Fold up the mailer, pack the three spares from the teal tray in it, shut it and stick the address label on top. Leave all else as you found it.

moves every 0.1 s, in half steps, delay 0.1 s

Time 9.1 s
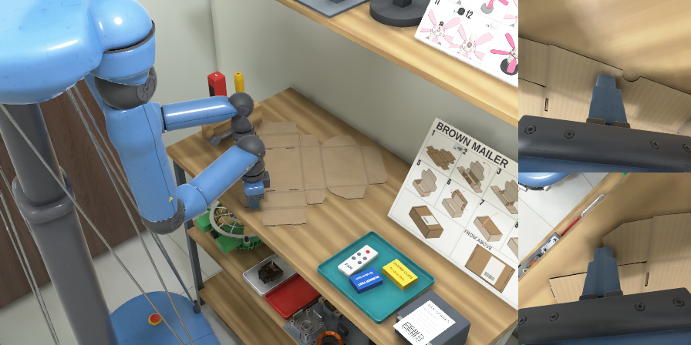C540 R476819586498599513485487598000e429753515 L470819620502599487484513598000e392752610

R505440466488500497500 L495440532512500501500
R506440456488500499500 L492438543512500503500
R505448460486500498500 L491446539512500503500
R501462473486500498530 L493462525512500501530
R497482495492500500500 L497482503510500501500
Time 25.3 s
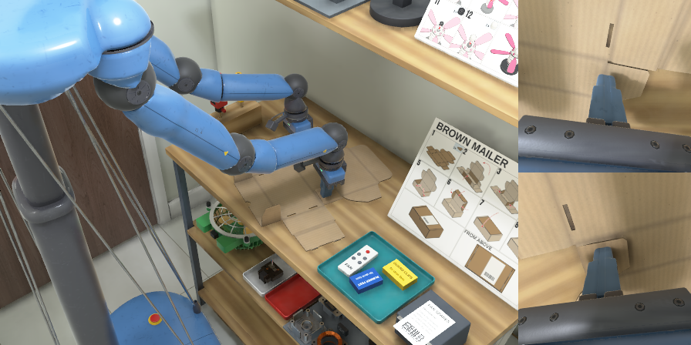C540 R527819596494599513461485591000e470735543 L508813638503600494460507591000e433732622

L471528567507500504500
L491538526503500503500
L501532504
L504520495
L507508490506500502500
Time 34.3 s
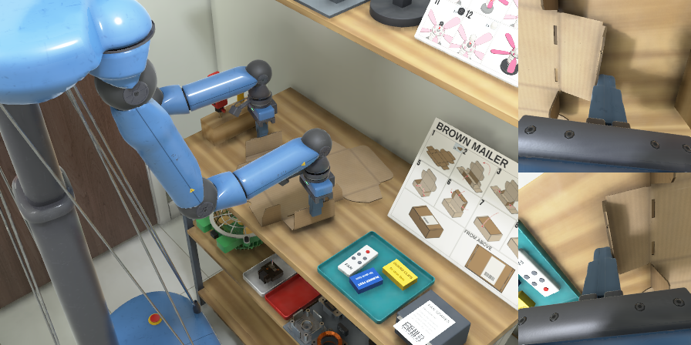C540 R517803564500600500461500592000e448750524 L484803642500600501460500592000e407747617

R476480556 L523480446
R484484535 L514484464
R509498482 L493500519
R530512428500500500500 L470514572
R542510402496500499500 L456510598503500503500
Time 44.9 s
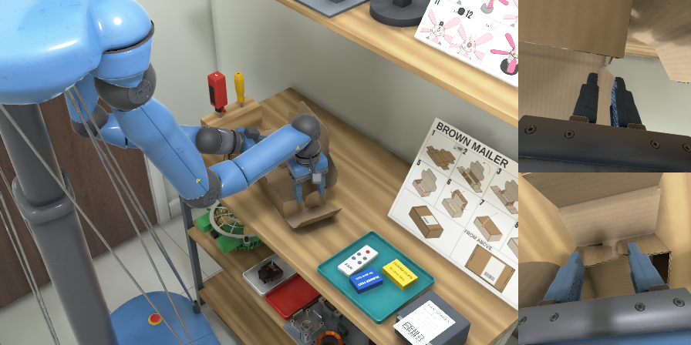C540 R515805581503600502408504461056e450748530 L495796629584541537460499592020e370753606

R487518494496500507500 L475466568494500513500
L486492552487500525500
L492504543483500533500
L491510547481500540500
L487512553477502546500
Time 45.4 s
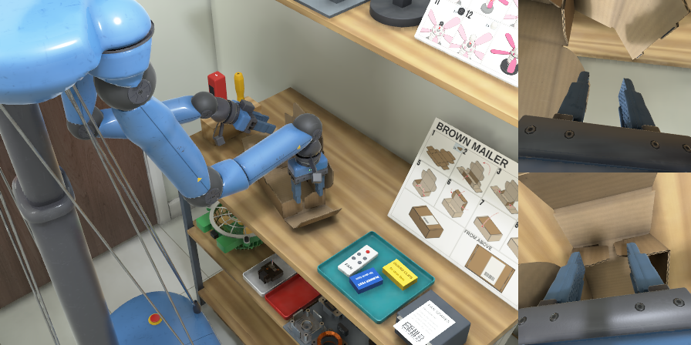C540 R514806580501600501408501461056e451748531 L489791644573560531460501592040e368753604

L486512556474502549500
L484514558474500549500
L487522554477500546500
L493532548481500540500
L504546532487500525500
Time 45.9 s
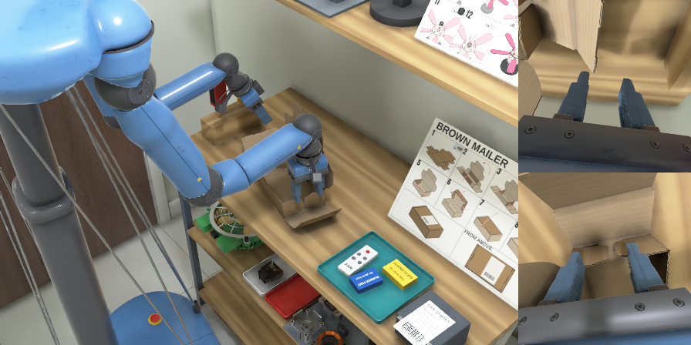C540 R514806580500600500408501461056e451748531 L485795660540591513461505592040e389752613

L512556518
L510540507
hold
hold
hold
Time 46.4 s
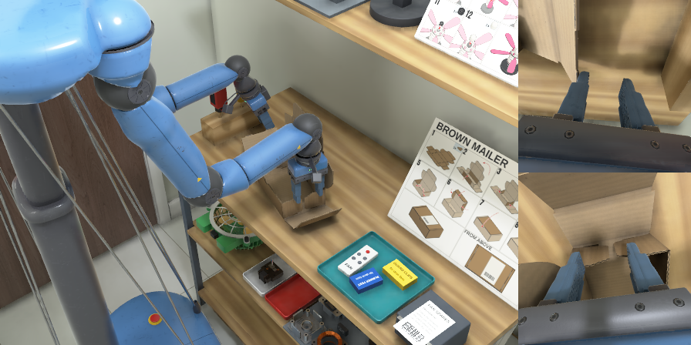C540 R514806580501600500408501461056e451748531 L487804663533594509460505592040e398750619

hold
hold
L501502502
L503502503
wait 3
R494518498501498498500 L496504507502500501500
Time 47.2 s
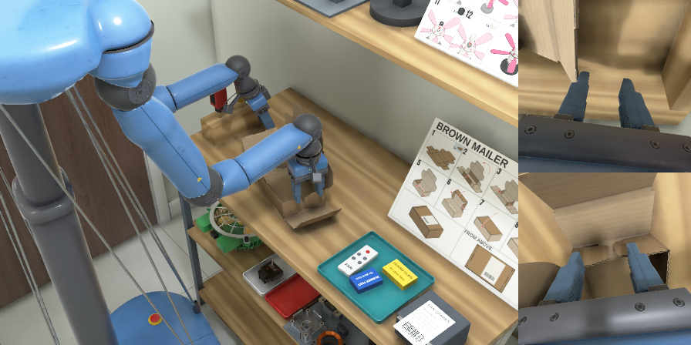C540 R514806580500600500408501461056e451748531 L487804663534594509460505592040e398750619

R498520499502498492500 L494508507
L507508483490498497500
L521504456477500492500
L525490447472500488500
L525476449476500489500
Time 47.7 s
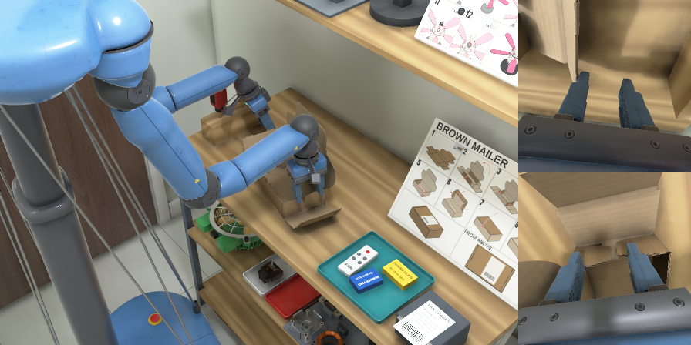C540 R514806581505600502408505461055e450748530 L488805660536593503460513591040e398750619

L525470449485500494500
L526472445
L526484443494500498500
L526494443489500495500
L525508447480500490500
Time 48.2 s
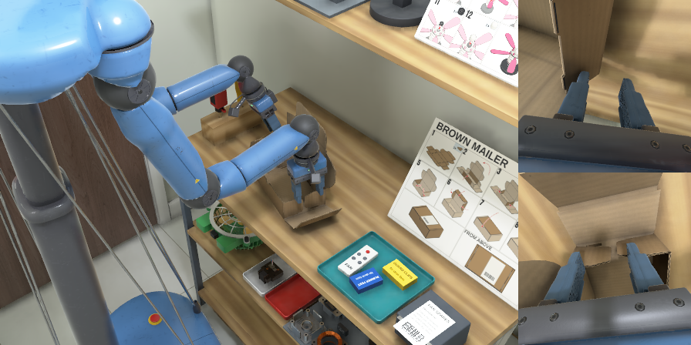C540 R514806581505600502408505461055e450748530 L495799645542590491461527588040e398750617

L524520451474500489496
L521526454473500484500
L519528460478498481492
L511524474506492485500
L504514487538488492500
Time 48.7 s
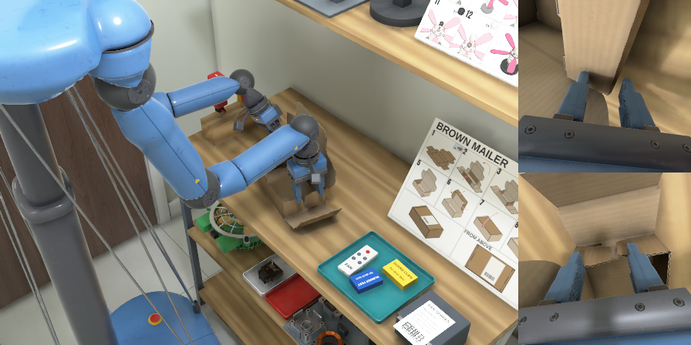C540 R514806581505600502408505461056e450748530 L501803631553580473465550579040e397750615

L500512494552490494500
L499518498555490490500
L501524498553492490500
L501528498546496492500
L501532498535500495500
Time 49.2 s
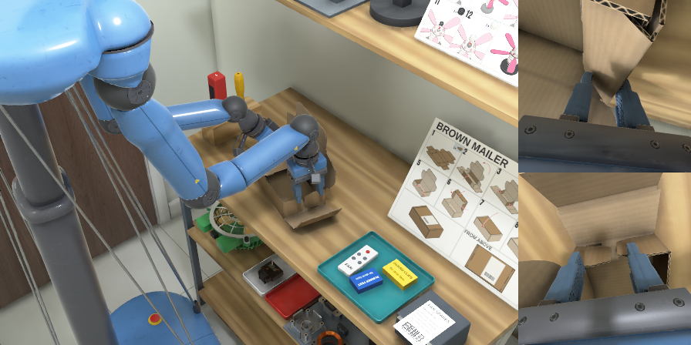C540 R514806581505600502408505461055e450748530 L501808629562578513460516590032e387753608

L500532500523500498490
L497520510513500499490
L495508517504500499477
L495504517
L497502512
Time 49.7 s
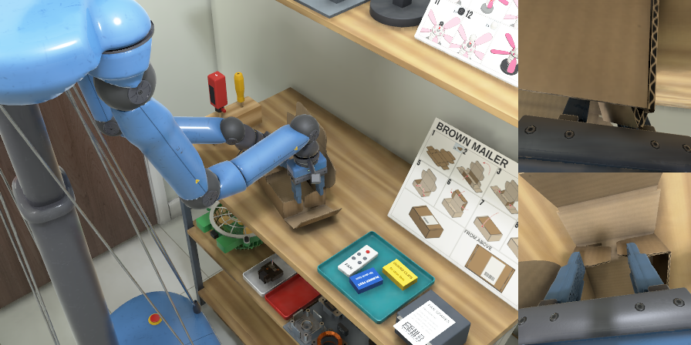C540 R514806581505600503408505461055e450748530 L501813629564571527460501592034e385753607

hold
L501504502
L501516502
L502528501503498503494
L501540502
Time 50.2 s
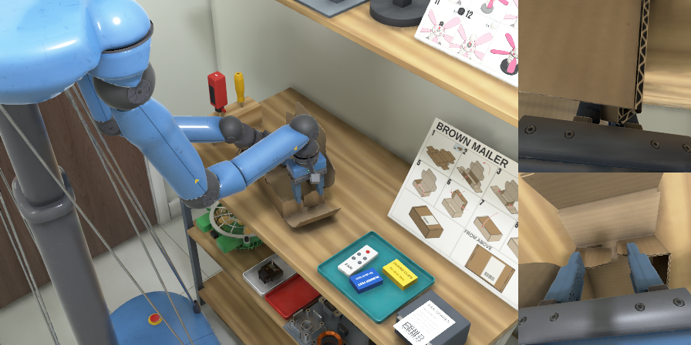C540 R514806581505600502408505461056e450748530 L500813630565571527460501592015e385753607

L500548500
L499546502499500502500
L502540501501500498530
L502528501
L503516503
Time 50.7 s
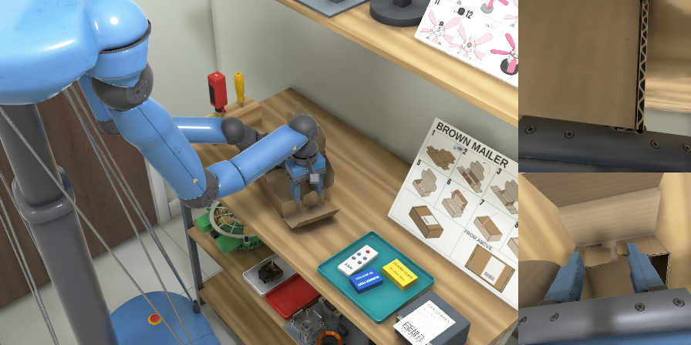C540 R513806581505600502408505460055e450748530 L500816630562574527460500592028e387752608

L503514503
hold
hold
R499482496 L503516503
R498444493499502502485
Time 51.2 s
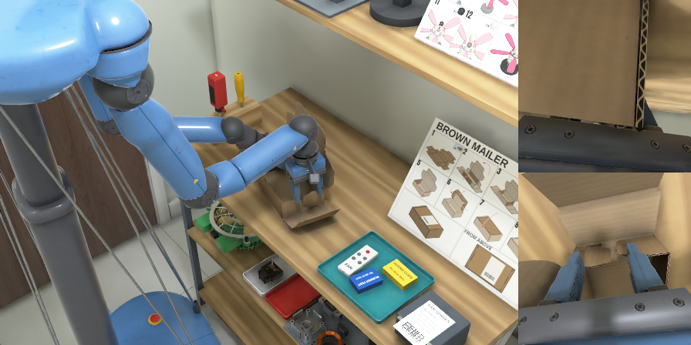C540 R513806581505600502408505460055e449748530 L500816630562574526461501592044e387753607

R494424476501512502500
R488434455502526507500
R503466451509548505500
R525494455516566500500
R537506456517574498500
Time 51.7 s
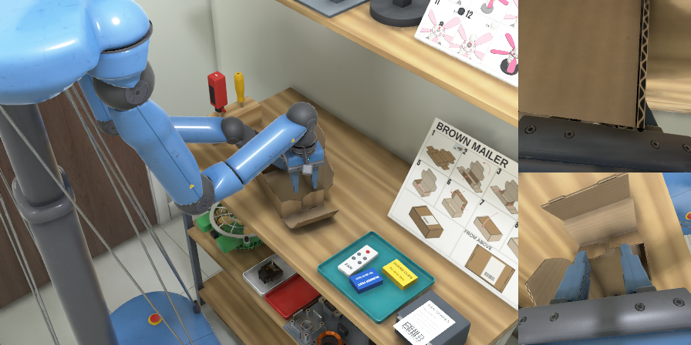C540 R512791573503600505402504481040e447750525 L500816630562574526461501592044e387753607

R541508457518574497500
R541508457518574495500
R541508455518574497500
R541506455518574497500
R541508455518574497500
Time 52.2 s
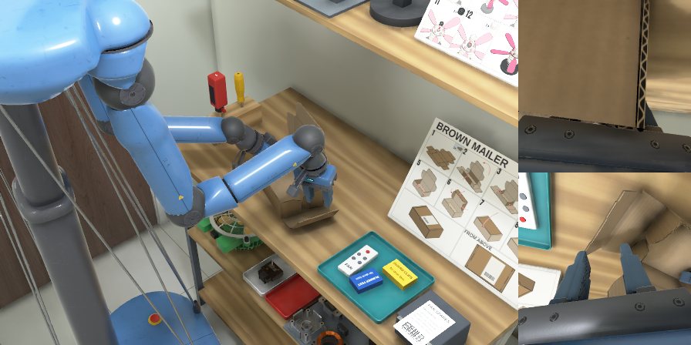C540 R522792560514597517414504551040e443752518 L500816630562574526461501592044e387753607

R540512459518574497500
R539520465516570496500
R537550479509544496500
R532574498506518500500
R511554526512506503500
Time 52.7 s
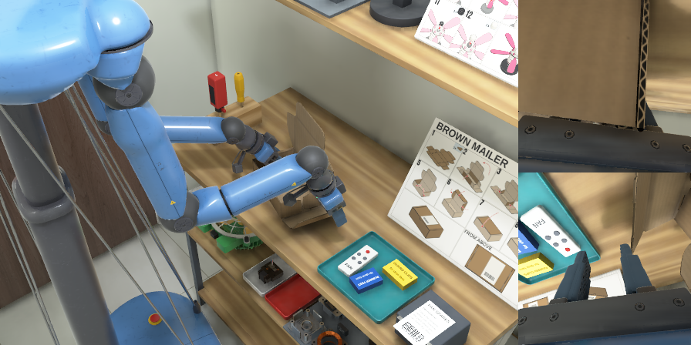C540 R532798550529594518459495591040e440752515 L500816630562574526461501592044e387753607

R489520549521500508500
R479494554524498511500
R480480550522500510500
R482476551513500506500
R481478555505498504500
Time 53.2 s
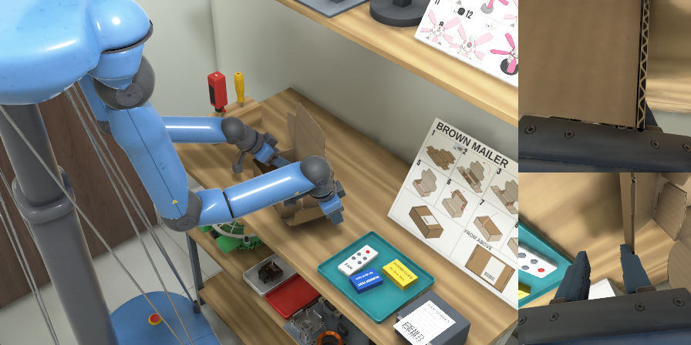C540 R529802561523591533463476590040e441752516 L500816630562574526461501592044e387753607

R480484559507498504500
R480494559513500506500
R481508555521500508500
R482520551526500511496
R483528547530502510500
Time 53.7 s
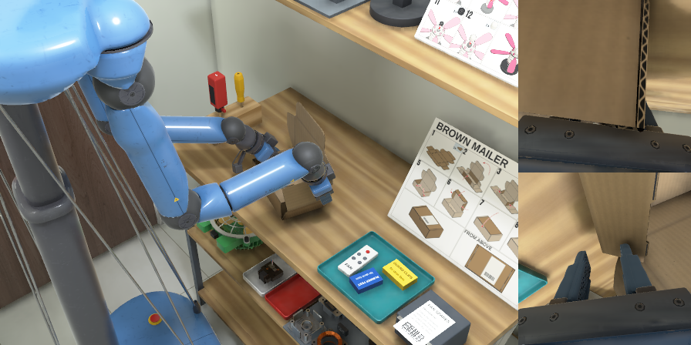C540 R523799577519588544464465586040e440752517 L500816630562574526461501592044e387753607

R486530542528504504492
R491524525504508485500
R495516511481510466500
R496516505471510457500
R499520504469510456500
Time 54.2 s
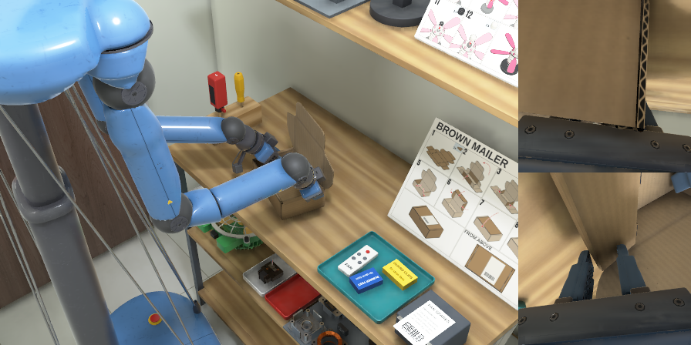C540 R519804585529581551465459584033e434753515 L500816630562574526461501592044e387753607

R501526502471508457497
R501530502476504460509
R501534502481502472500
R502534499484500481482
R507524491
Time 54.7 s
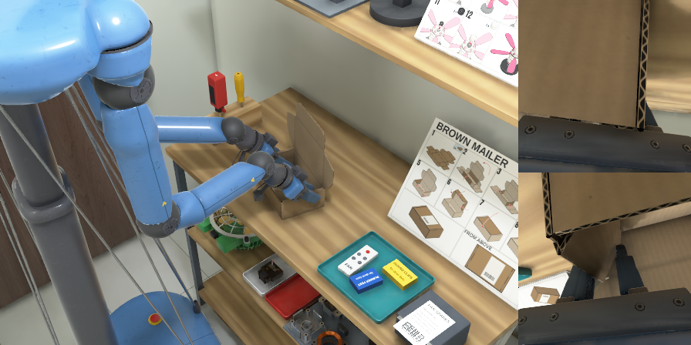C540 R518810586561573530462495592031e428753513 L500816630562574526461500592044e387753607

R511512484497500497477
R510504486
hold
hold
R505506497
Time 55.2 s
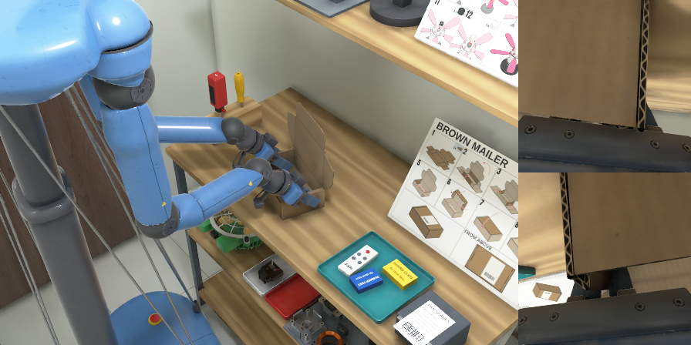C540 R519813584564572528461499592015e427753512 L500816630562574526461500592044e387753607

R504516499
R504530499498502499504
R504542499
R504550499
R504544499
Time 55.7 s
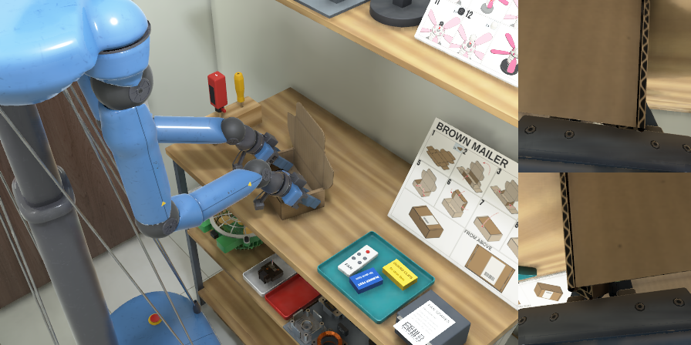C540 R519814584565571527462500592014e428753513 L500816630563573526461500592044e387752607

R504538499500498500530
R504526499
R506514500
R508512500502502492500
hold
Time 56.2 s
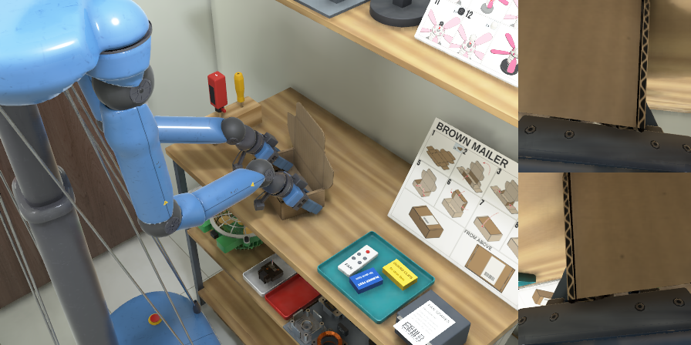C540 R518816584561574527461499592044e429753514 L500816630562574526461500592044e387753607

hold
hold
R505476497501504496500 L503478505504500495500
R504436495 L503438503504502495500
R504404499502502494500 L506404502504502495500
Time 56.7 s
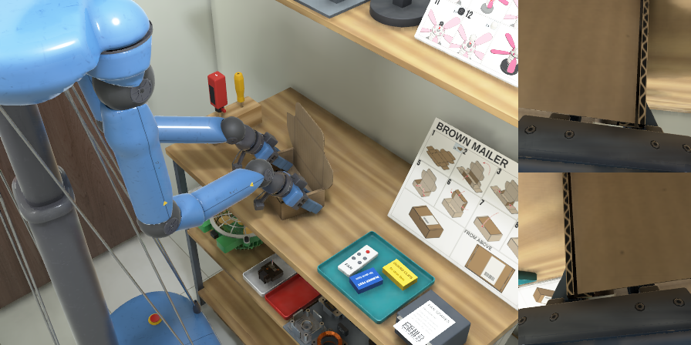C540 R519814584562574526462499592044e428754513 L500814630562574526461500592044e386753607

R499404489498502499500 L493402502502504501484
R497436449488498520500 L467426516503518519500
R499472413478494542500 L438458528504532538500
R502490397475492551500 L428472534504540547500
R504492395475492553540 L426476535505540551500
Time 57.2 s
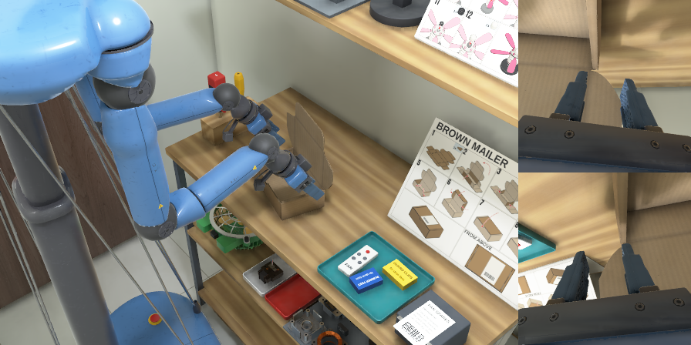C540 R519795573551584521461501592044e427753512 L493793633556581520475493597044e382753608

R520492400477492546540 L426474535505540551500
R539492405482492534540 L431474533504536545500
R565494414490494520540 L457484519503522528500
R587496425498494508540 L486496506
R596500431499492502529
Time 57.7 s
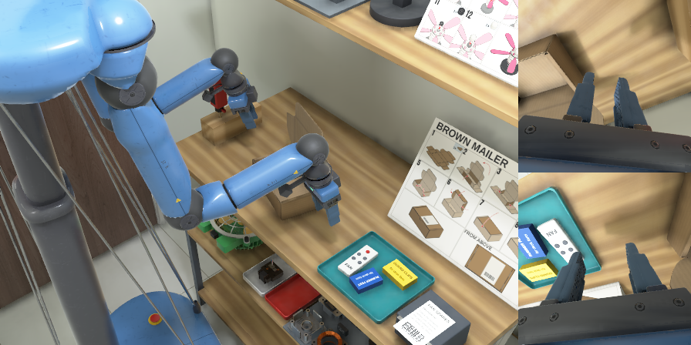C540 R527792547516598508453501588061e444751517 L476786642526596510511487598028e388752611

R599500434500492500500 L500500500499500502500
R601500435498494499500
R601500437498494499500
R598504438501492498500
R589514442501492498500
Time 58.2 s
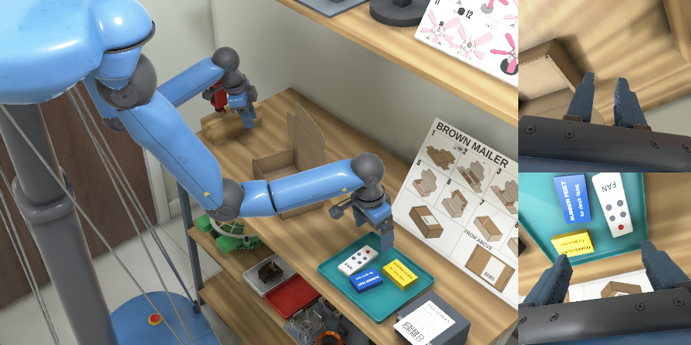C540 R554793528514599509447500585090e467744515 L475787642524597510512487598028e389752611

R556542462
R523562486
R505544497
R500514500
hold
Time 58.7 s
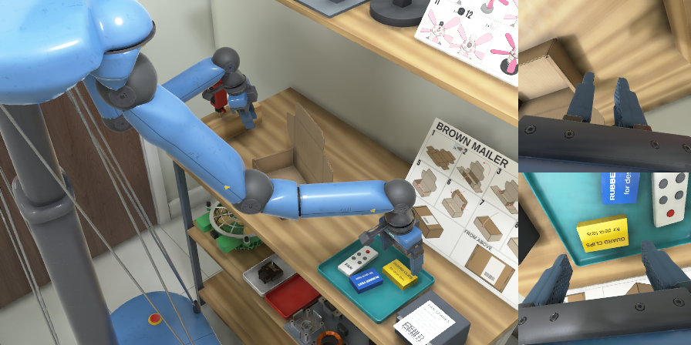C540 R568803520514599510444500583090e480736512 L476787642524597510512487598028e389752611

hold
hold
hold
R502500501
R502502501
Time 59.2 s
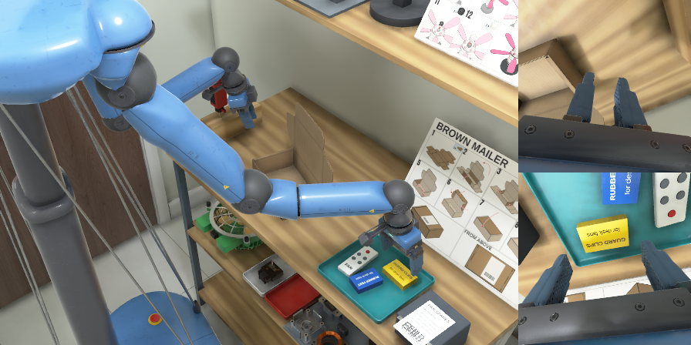C540 R567803520515598510444500583090e479736512 L475787642524597510512487598028e389752611

L498500499
hold
R500498500
hold
R500518500 L500500500
R500550500
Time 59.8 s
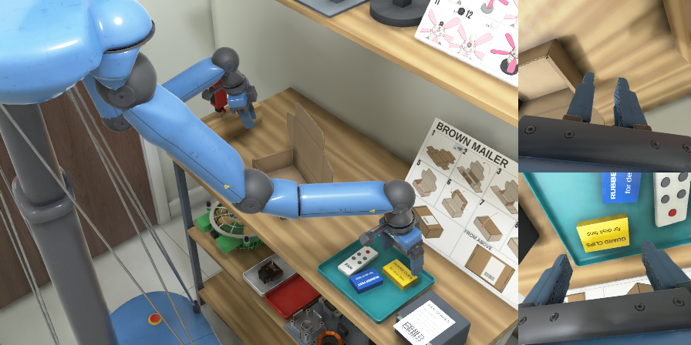C540 R568803520515598510444500583090e480736512 L475787642524597510512487598028e389752611

R498564499
R498558499
R500540500500500500496
R500522500
R500510500
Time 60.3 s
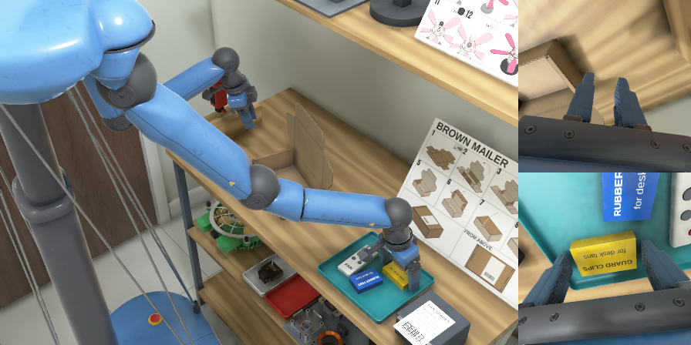C540 R568817520514599510444500583090e484733512 L475787642524597510512487598028e389752611

R500504500
R498502499500500500496
hold
R500500500500500500496
hold
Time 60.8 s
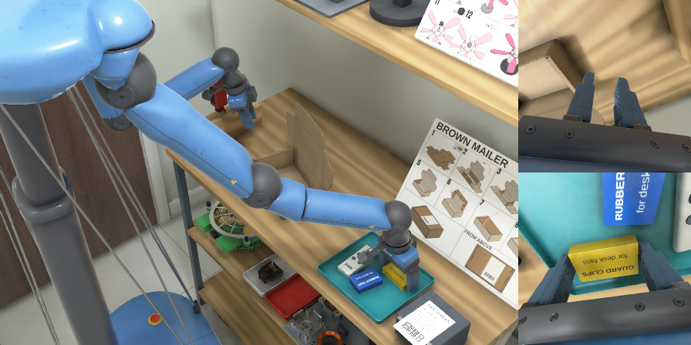C540 R568819520514598510444500583082e485732512 L475787642524597510512487598028e389752611

R500500500500500500496
hold
R498500499500500500496
hold
R500500500500500500496
hold
R500500500500500500506
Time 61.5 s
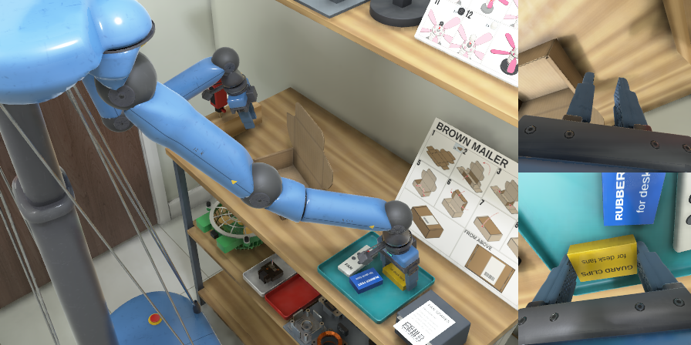C540 R568819520514598510444500583074e485732512 L475787642524597510512487598028e389752611

R500490500
R500470500
R498440501
R498406501
R477402514500502500500
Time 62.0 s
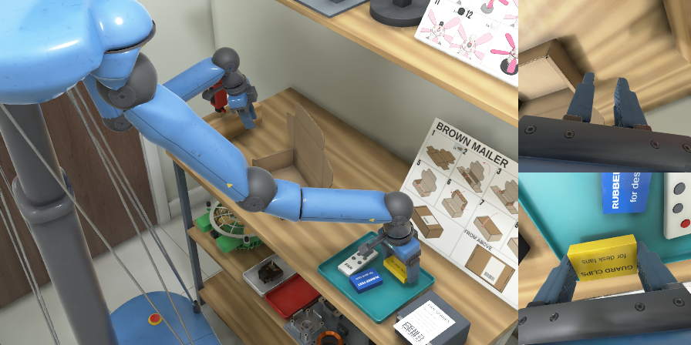C540 R568809520514598510444500583074e481735512 L475787642524597510512487598028e389752611

R445422534500504500500
R419454552500506500500
R406480561499506502500
R399496565499506502500
R398502567500506500500
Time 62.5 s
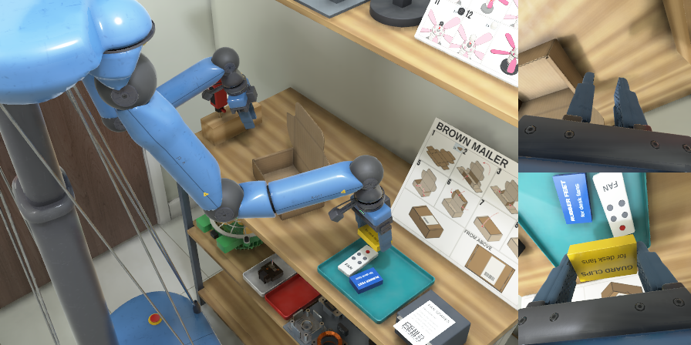C540 R549794532515598508448501585074e464745515 L475787642524597510512487598028e389752611

R399502565500508500500
R399502565499508502500
R403502573499506502500
R415500582500506500500
R432500595502506501500
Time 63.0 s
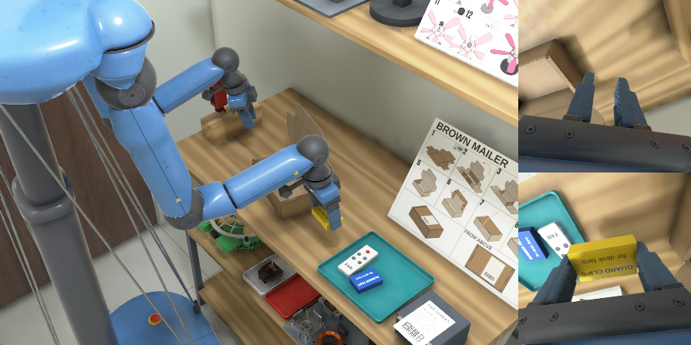C540 R522794551516598506454502589074e442752517 L475787642524597510512487598028e389752611

R449502608502506501500
R462502616501504502500
R467502618501504502500
R467500618502504501500
R467500618504504501500
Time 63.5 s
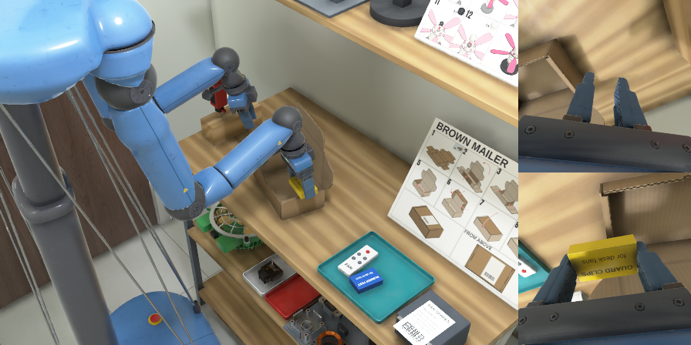C540 R510794581516599505459502591074e441751524 L475787642524597510512487598028e389752611

R467500618504504501500
R467500618502504501500
R478512600
R502534569502502501500
R513538537
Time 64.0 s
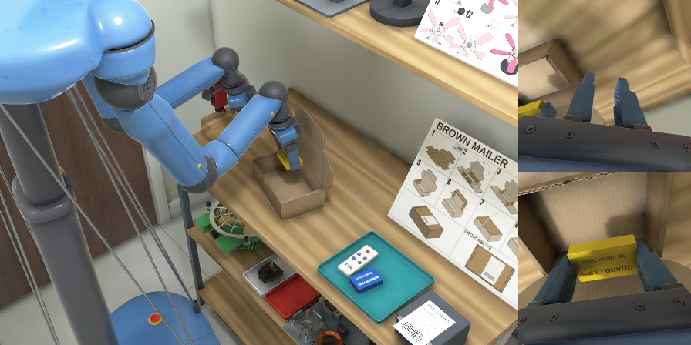C540 R502797610516599506462501592074e447746540 L475787642524597510512487598028e389752611

R508520515
hold
hold
hold
hold
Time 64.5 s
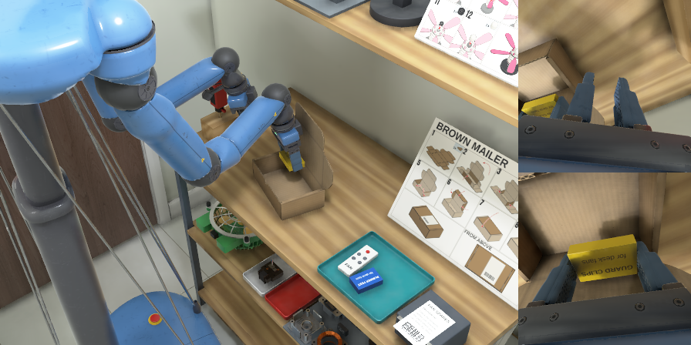C540 R504801613516598507462500593074e449744544 L475787642524597510512487598028e389752611

R500536500
R500570500
R501568498
R500550500
R498538499
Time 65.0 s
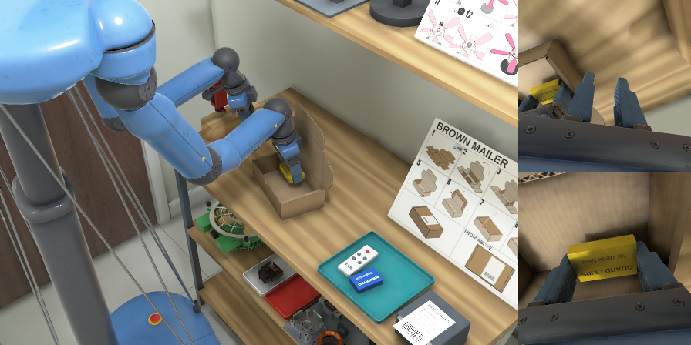C540 R504813613516599506462500593074e449744545 L475787642524597510512487598028e389752611

R498528499500500500510
R500516500500500500508
R500506500
hold
hold
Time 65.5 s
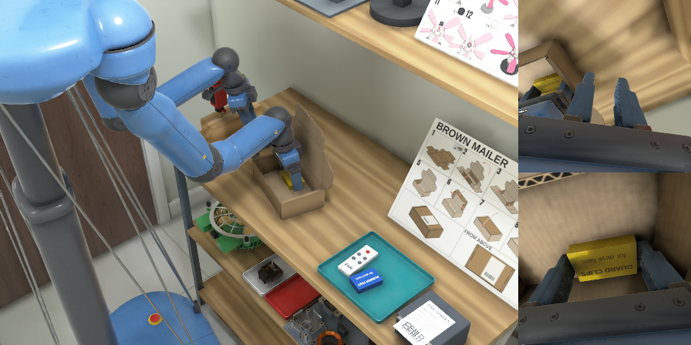C540 R504819614516599507462500593082e450743546 L475787642524597510512487598028e389752611

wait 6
R498498499
hold
hold
hold
R500476500
